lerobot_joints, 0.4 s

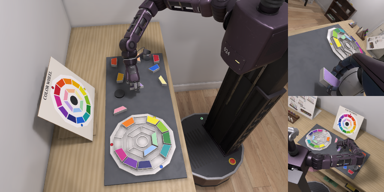R joints 65 64 -93 96 111 -43 -63, 433 -220 67, 0 0 -100, 23 97 0, 17, tips 13 24 104, 20 53 105, 6 53 105, -8 34 49, -18 34 44. Torso joints 735. Base. Camera 661 407 893, -23 -54 -81, -91 41 -2
{"j1.pos": 65.1, "j2.pos": 64.4, "j3.pos": -92.8, "j4.pos": 96.4, "j5.pos": 111.0, "j6.pos": -42.8, "j7.pos": -62.8, "grip.pos": 21, "thumb_x.pos": 12.6, "thumb_y.pos": 23.6, "thumb_z.pos": 104.0, "index_x.pos": 19.8, "index_y.pos": 53.1, "index_z.pos": 105.3, "middle_x.pos": 5.5, "middle_y.pos": 53.5, "middle_z.pos": 105.1, "ring_x.pos": -8.0, "ring_y.pos": 33.6, "ring_z.pos": 49.0, "little_x.pos": -17.9, "little_y.pos": 33.9, "little_z.pos": 43.9, "t1.pos": 735.1, "forward.pos": 0.0, "left.pos": 0.0, "turn_left.pos": 0.0}

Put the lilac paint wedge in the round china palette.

{"j1.pos": 72.4, "j2.pos": 48.4, "j3.pos": -101.2, "j4.pos": 98.1, "j5.pos": 83.8, "j6.pos": -31.7, "j7.pos": -15.4, "grip.pos": 3, "thumb_x.pos": 13.6, "thumb_y.pos": 36.4, "thumb_z.pos": 100.3, "index_x.pos": 19.0, "index_y.pos": 46.9, "index_z.pos": 103.0, "middle_x.pos": 5.2, "middle_y.pos": 47.3, "middle_z.pos": 102.9, "ring_x.pos": -8.0, "ring_y.pos": 34.7, "ring_z.pos": 48.0, "little_x.pos": -17.7, "little_y.pos": 34.2, "little_z.pos": 43.6, "t1.pos": 734.4, "forward.pos": 0.1, "left.pos": 0.1, "turn_left.pos": 0.0}
